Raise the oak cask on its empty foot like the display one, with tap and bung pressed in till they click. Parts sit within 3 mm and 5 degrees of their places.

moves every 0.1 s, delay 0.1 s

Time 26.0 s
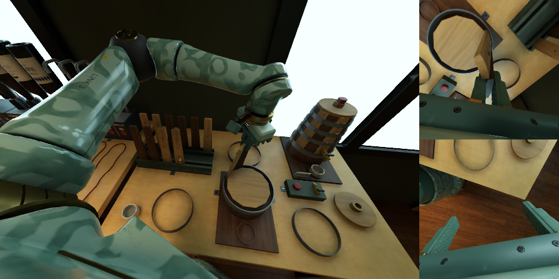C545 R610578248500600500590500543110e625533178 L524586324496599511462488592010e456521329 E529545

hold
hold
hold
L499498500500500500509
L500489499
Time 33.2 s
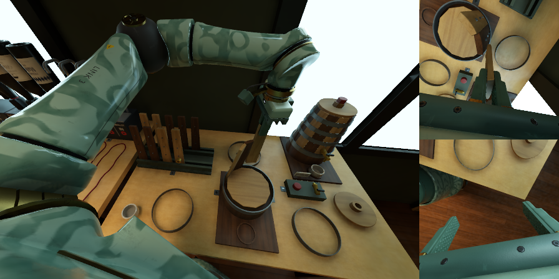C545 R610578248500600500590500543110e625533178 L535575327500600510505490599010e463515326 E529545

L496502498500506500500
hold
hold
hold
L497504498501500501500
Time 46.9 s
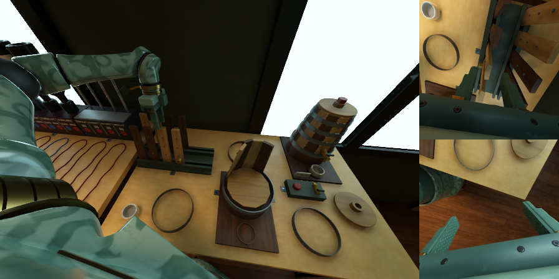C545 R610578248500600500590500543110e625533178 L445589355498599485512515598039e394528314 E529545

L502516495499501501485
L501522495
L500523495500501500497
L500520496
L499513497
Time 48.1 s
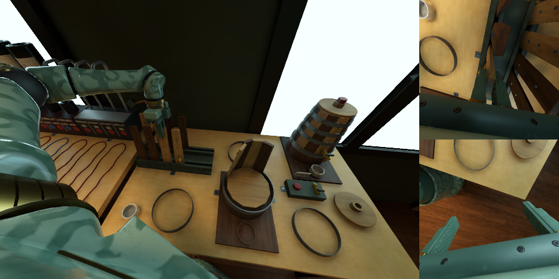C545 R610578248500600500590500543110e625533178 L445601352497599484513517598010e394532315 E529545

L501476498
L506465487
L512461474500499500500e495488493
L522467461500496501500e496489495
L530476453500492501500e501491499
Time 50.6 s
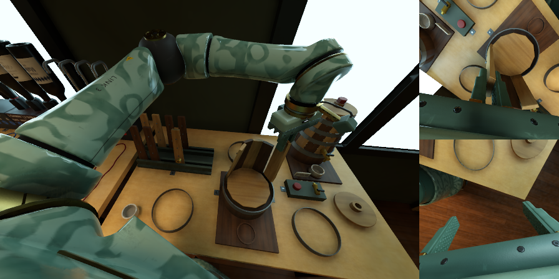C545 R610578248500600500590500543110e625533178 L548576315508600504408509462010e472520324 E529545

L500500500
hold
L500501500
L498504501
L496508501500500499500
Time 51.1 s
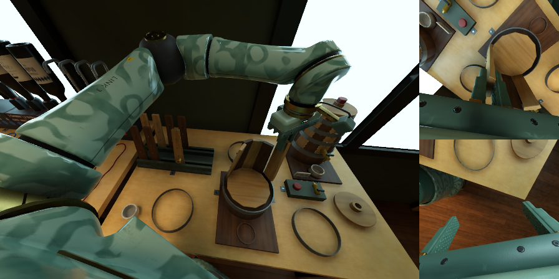C545 R610578248500600500590500543110e625533178 L548578315509600504408509462010e472521324 E529545

L496510501
L498510500
L499512500
L499514499
L498514500
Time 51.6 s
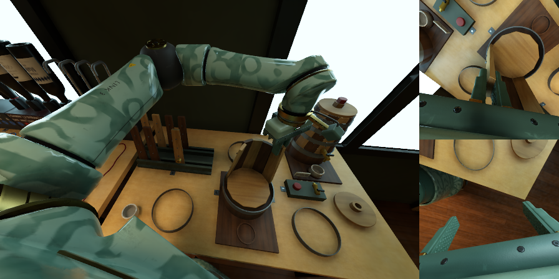C545 R610578248500600500590500543110e625533178 L547584315510599504408511462010e470525325 E529545

L498511499
hold
L499501499
hold
hold
L499500499500500501514
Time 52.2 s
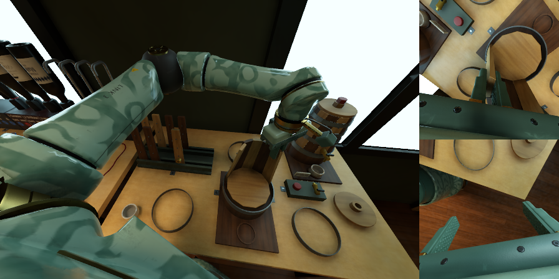C545 R610578248500600500590500543110e625533178 L547586315510599504408511462010e470527326 E529545

hold
hold
hold
L499494500500500500509
L498484499
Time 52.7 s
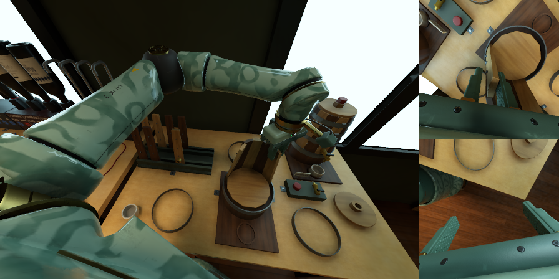C545 R610578248500600500590500543110e625533178 L547586315509599504408510462033e470526326 E529545

L492474503500502500507
L484467509500505500500
L473469520500514501500
L461479529500526502500
L455489535500534503500
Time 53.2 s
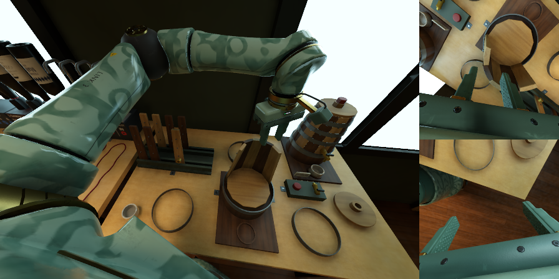C545 R610578248500600500590500543110e625533178 L536572323509600502402509482040e459518327 E529545

L453495537500537503500
L453500537499538502500
L453503537499538501500
L453506536499538501500
L452509536499538501500
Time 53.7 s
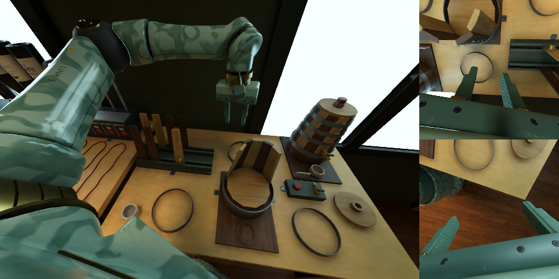C545 R610578248500600500590500543110e625533178 L511573342505600495412507548040e438517329 E529545

L453511535499537500500
L453512535499537499500
L452513535499538499500
L453514534498538499500
L453516532498538499500
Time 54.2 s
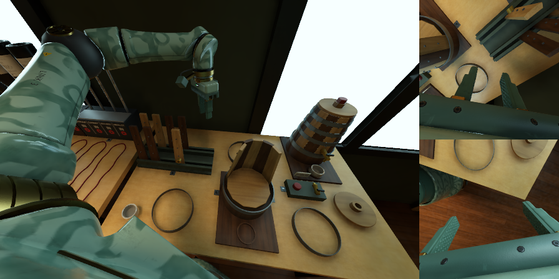C545 R610578248500600500590500543110e625533178 L486579360501599489461511591040e425520327 E529545

L453517532497538498500
L457516529497532498500
L463515525498524498500
L472513518499515499500
L482510511500507500500
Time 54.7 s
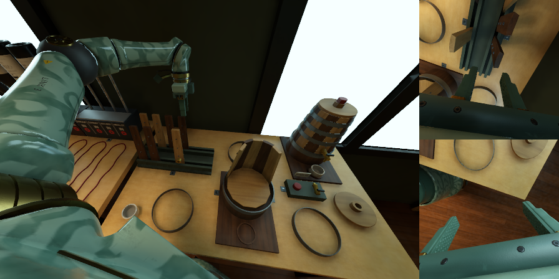C545 R610578248500600500590500543110e625533178 L465587374498599484510516598040e421524327 E529545

L490506505
L496502502
hold
hold
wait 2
L501507498500501500493
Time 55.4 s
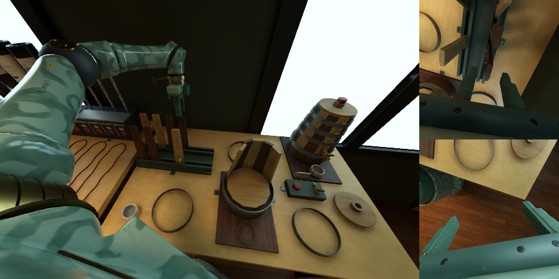C545 R610578248500600500590500543110e625533178 L463589375498599484512516598040e420524327 E529545

L501516496500501500485
L500523495500501500500
L500524495500501500482
L499520496
L499513497
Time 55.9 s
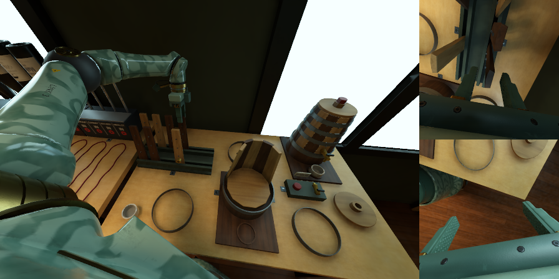C545 R610578248500600500590500543110e625533178 L463599374497599484514516598024e420529328 E529545

hold
L500501499500500500478
hold
L500500500
hold
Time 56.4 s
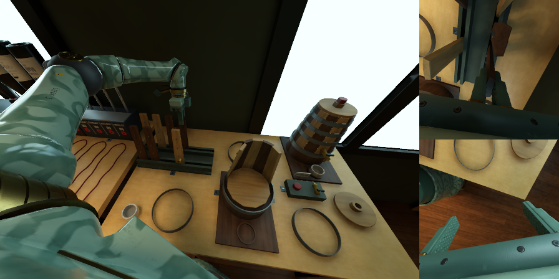C545 R610578248500600500590500543110e625533178 L463601373497599484514517598010e419530328 E529545

L500498500
L500489500
L502477499
L512466491
L522462481501498500500
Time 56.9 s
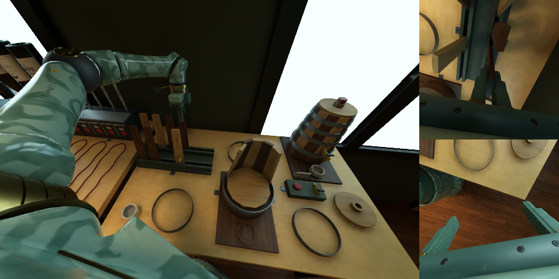C545 R610578248500600500590500543110e625533178 L465593372497599484514516598010e419526327 E529545

L530466467501492501500
L532474456501484501500e494484494
L530480449502478501500
L528483446502475501500
L526486444501474501500
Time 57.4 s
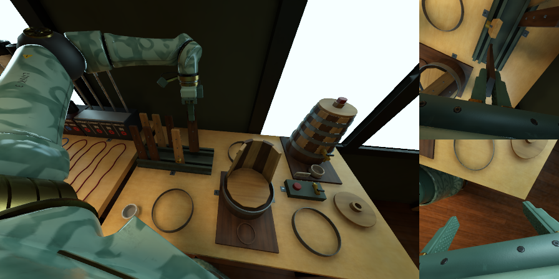C545 R610578248500600500590500543110e625533178 L480580350499599488485511598010e416519325 E529545

L526488443501474501500
L527490443501474500500
L529491443501474500500
L531493445500474500500
L536495447500474500500
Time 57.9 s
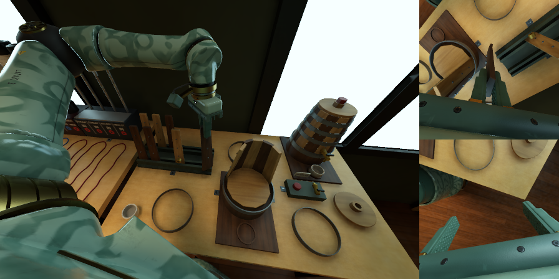C545 R610578248500600500590500543110e625533178 L497574318503600493438507578010e422517326 E529545

L542497452500474500500
L548498458500474499500
L554499467500474499500
L559501476500474499500
L562502487500474498500
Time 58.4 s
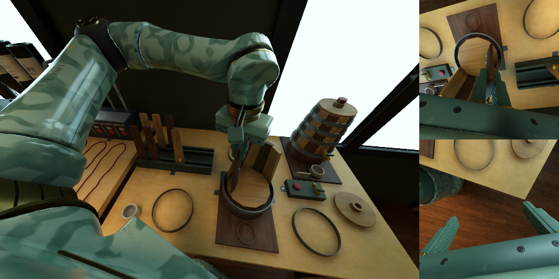C545 R610578248500600500590500543110e625533178 L521574302505600497411506546010e450516328 E529545

L561503497500475498500
L554503504500479498500
L546503509500483498500
L532503510500490498500
L520503509
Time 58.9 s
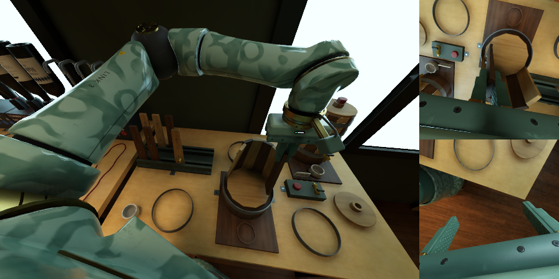C545 R610578248500600500590500543110e625533178 L546575304508600499401508514010e472518323 E529545

L509502506500499499500
L503501502
hold
hold
L499504501
L498509502500499499500
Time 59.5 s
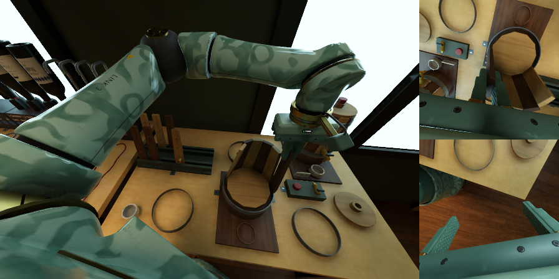C545 R610578248500600500590500543110e625533178 L549576306509600500401509514010e473519323 E529545

L498512502
L498512502500500499500
L499512501
L498514500
L498514500
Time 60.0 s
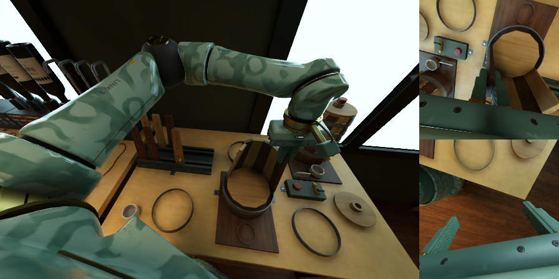C545 R610578248500600500590500543110e625533178 L548584307511599499401511513010e472524325 E529545

L499511500
L499506499
L499502499
hold
hold
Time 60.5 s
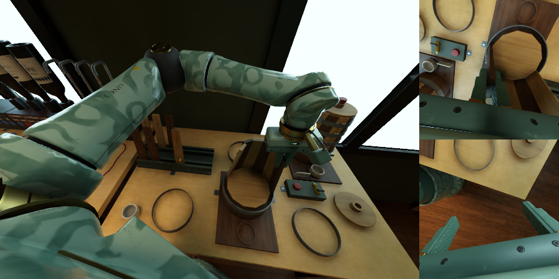C545 R610578248500600500590500543110e625533178 L548587307511599500401511513010e472525325 E529545

L499501500500500501514
hold
hold
hold
L499493499500500500509
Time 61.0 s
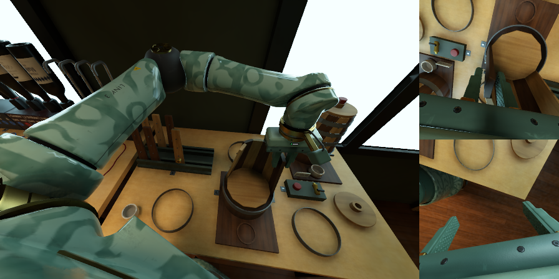C545 R610578248500600500590500543110e625533178 L548587307510599500401510513033e472525325 E529545

L498483499
L490473503500500500507
L478467509
L465471517500505500500
L453481524500513501500
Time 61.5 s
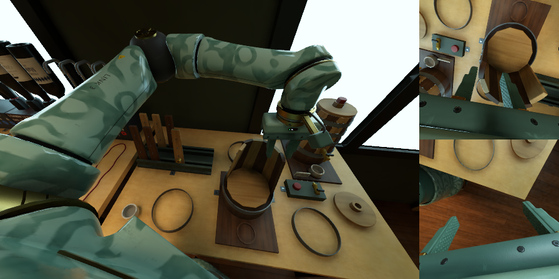C545 R610578248500600500590500543110e625533178 L540575310510599500402510516040e463518326 E529545

L446491529500521502500
L446496531500525502500
L446499532500528502500
L446502533500529502500
L447506534500529501500e454498495
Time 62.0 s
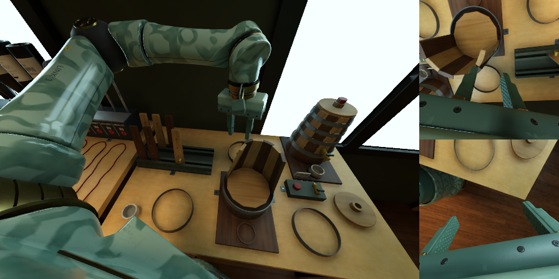C545 R610578248500600500590500543110e625533178 L512572326507600495418508557040e436516328 E529545

L448508535499529501500e456500493
L448509536499530501500
L448510536499530501500
L449511536499529500500
L450512536499529500500
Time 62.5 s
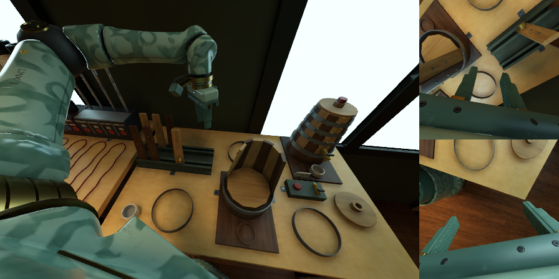C545 R610578248500600500590500543110e625533178 L482577346502599489463511592040e416518324 E529545

L449513537498529500500
L449513537498529499500
L450512536498526499500
L448511536499522499500
L449510534499515500500
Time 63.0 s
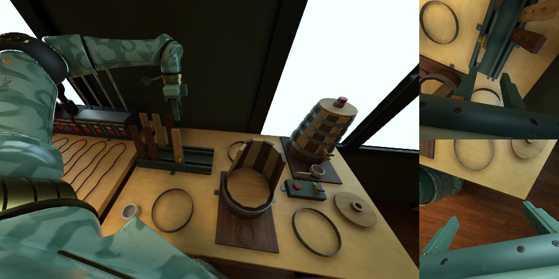C545 R610578248500600500590500543110e625533177 L459583363499599485505515599040e407522321 E529545

L448510534500508500500
L451510531
L457509526
L467507520
L478506513
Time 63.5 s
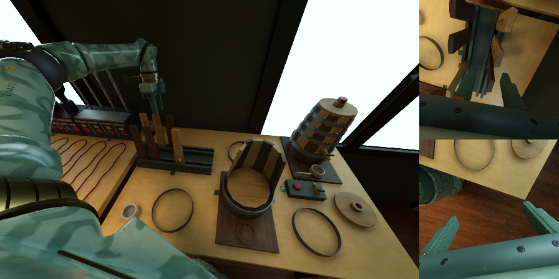C545 R610578248500600500590500543110e625533178 L436588377499599484512516598040e405525321 E529545

L487504507
hold
L499500500500500501500
hold
hold
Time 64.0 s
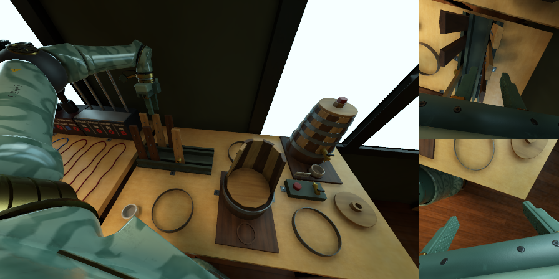C545 R610578248500600500590500543110e625533178 L432589379498599484512516598040e406525321 E529545

L501507499500500501493
L502515497499501501485
L501521496
L500523496500501500497
L499519496
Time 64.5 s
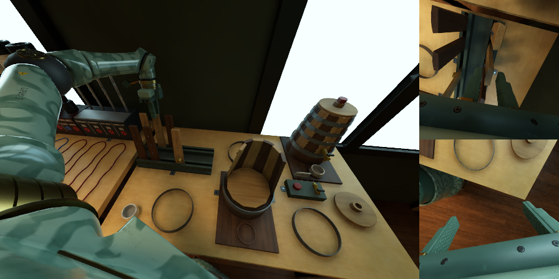C545 R610578248500600500590500543110e625533178 L433597377497599483513517598022e406529322 E529545

L499512497
L500506499
L500501500500500500478
L500499500
hold
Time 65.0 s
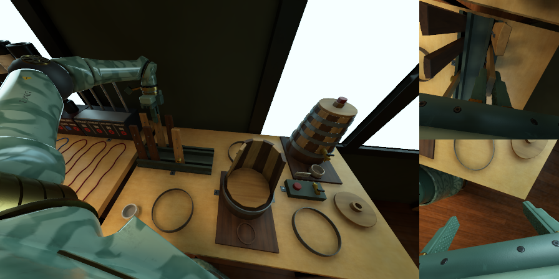C545 R610578248500600500590500543110e625533178 L433601377497599483513517598010e405530322 E529545

hold
L500498500
L501489501
L502477499
L507467489
L514464475
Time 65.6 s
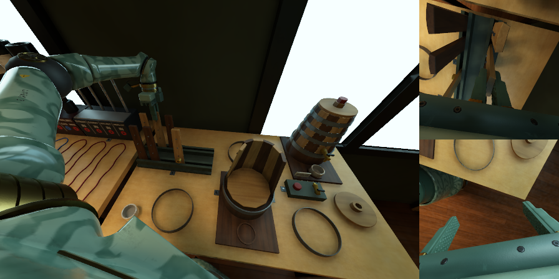C545 R610578248500600500590500543110e625533177 L434593375497599484513516598010e404527320 E529545

L521469461
L528477452
L531483449
L533485448499499500500
L535487449499495500500
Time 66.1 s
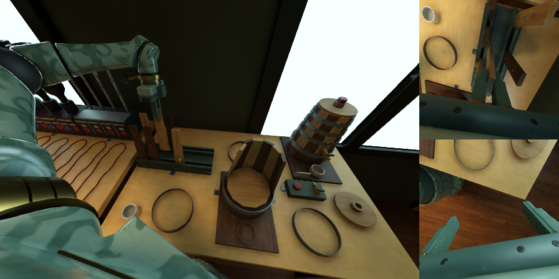C545 R610578248500600500590500543110e625533178 L448581352496599485513516598010e395524314 E529545

L537489449500491500500
L538491451501486500500
L540491451501482500500
L542492454501480500500
L545493454501479500500
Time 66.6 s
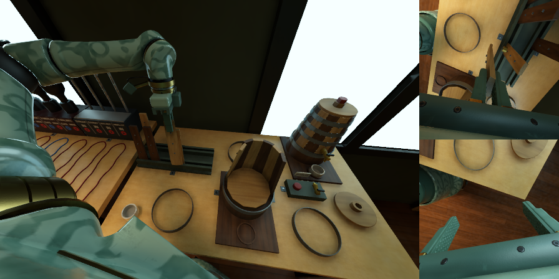C545 R610578248500600500590500543110e625533178 L467576330499599487490513599010e399522317 E529545

L546494456500479500500e534490517
L548494458500479500500e539489518
L550495461501479500500e548489518
L552497463501479499500e555492516
L554497466500480499500e559493513
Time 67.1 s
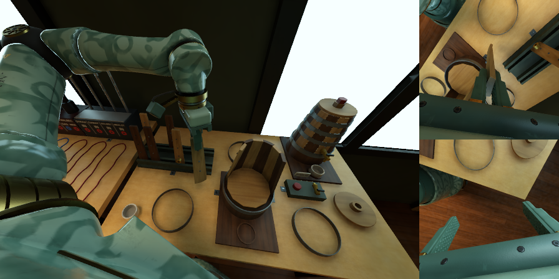C545 R610578248500600500590500543110e625533178 L491574309502600491455509589010e422517326 E529545

L556498470500480499500
L559499474500479499500
L561502478500479499500
L561503485500483499500
L560504491500488498500
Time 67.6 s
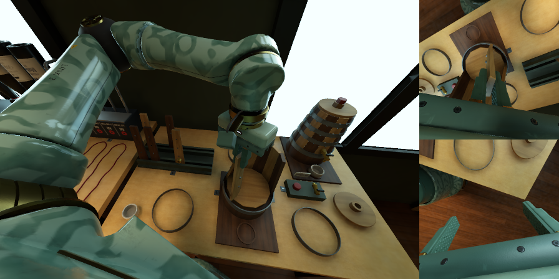C545 R610579248500600500590500543110e625533178 L521574297505600494426508567010e455516328 E529545

L553504498500493498500
L544505502
L531505505
L519505506
L509503504
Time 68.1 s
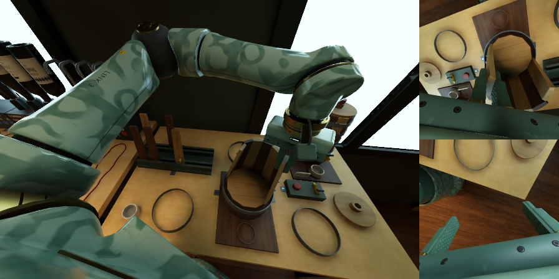C545 R610579249500600500590500543110e625533178 L543576297506600495421508561010e472518323 E529545

hold
hold
hold
L500504501499500499500
L500509502
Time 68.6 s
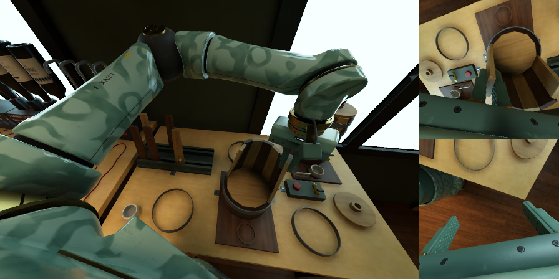C545 R610579249500600500590500543110e625533178 L545578298507600494421509561010e472519323 E529545

L499511502
L499510501
L499512500
L499514500
L499513500
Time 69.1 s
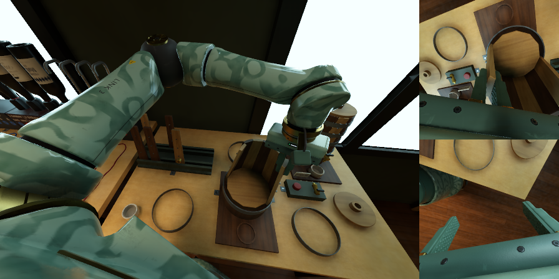C545 R610579248500600500590500543110e625533178 L545584299508599494421510560010e472523325 E529545

L499510500
L499505500
hold
hold
L499501500500500501514
hold
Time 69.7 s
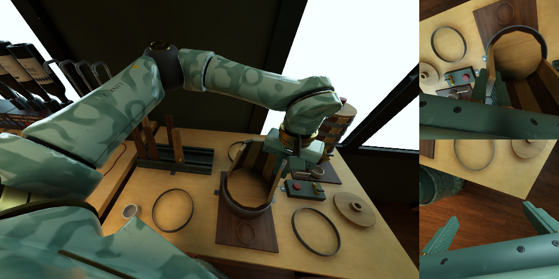C545 R610579249500600500590500543110e625533178 L545587299508599493421510560015e472525325 E529545

hold
hold
L500497500501500500509
L499488500
L496477502500500500507
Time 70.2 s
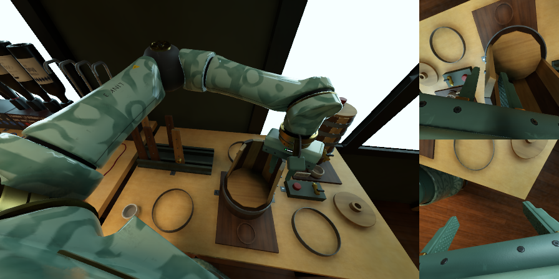C545 R610579248500600500590500543110e625533178 L545586299507600494421509561033e472523325 E529545

L486469509
L473468517
L461476527500504500500
L453485534500509500500
L450493537500514501500
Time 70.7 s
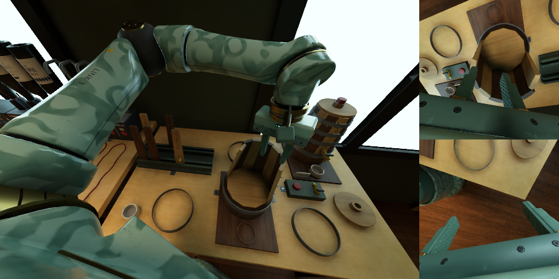C545 R610579249500600500590500543110e625533178 L532573308508600494423510563040e455516328 E529545

L450498539500517501500
L450501540500519501500
L451504541499519501500
L452507542499519501500
L453509542500519500500
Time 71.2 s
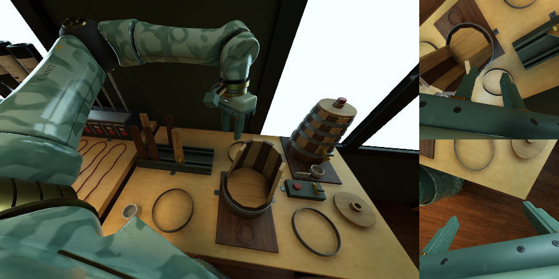C545 R610579248500600500590500543110e625533178 L507573328505599490447511584040e430517328 E529545

L453511542500519500500
L452512543500519500500
L453513542499519500500
L453514541499519501500
L453514541499520501500
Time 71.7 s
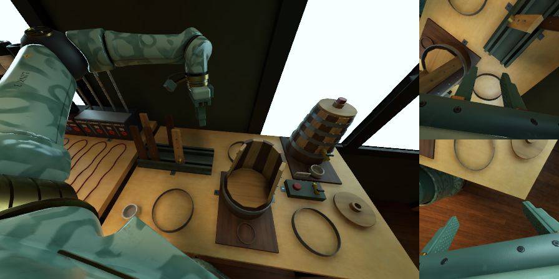C545 R610579248500600500590500543110e625533178 L482578349502599487478513597040e416520325 E529545

L452514541499519500500
L451514540499518499500
L451515538500516500500
L456514534500511500500
L464512528
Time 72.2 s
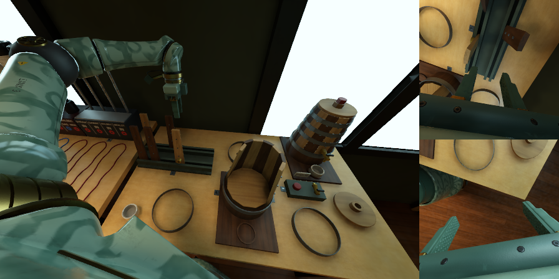C545 R610579248500600500590500543110e625533178 L458586369499599484509516598040e411524324 E529545

L474510519500502501500
L483508511
L492504505
hold
hold
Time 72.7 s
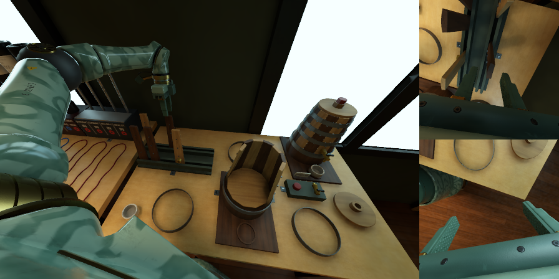C545 R610579248500600500590500543110e625533178 L448590377498599484512516598040e412525324 E529545

hold
L500508499501500500493
L500516499501501500485
L500522498
L500523497500500500497
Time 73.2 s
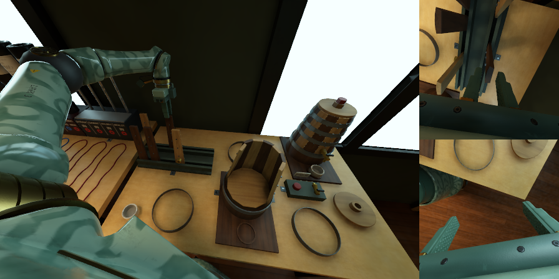C545 R610579248500600500590500543110e625533178 L448595376497599485513516598025e412528325 E529545

L499519496
L499512497500500500500
hold
L500501499500500500478
hold
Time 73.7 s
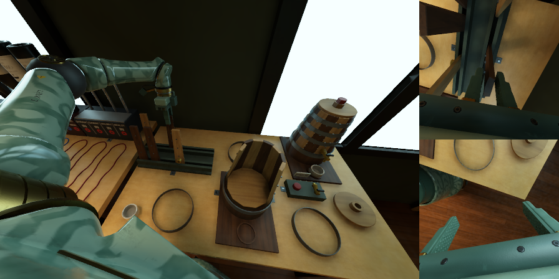C545 R610579249500600500590500543110e625533178 L448601375497599484513516598010e411531325 E529545

hold
L500500501
L500498501
L500489501
L503477501e500486498
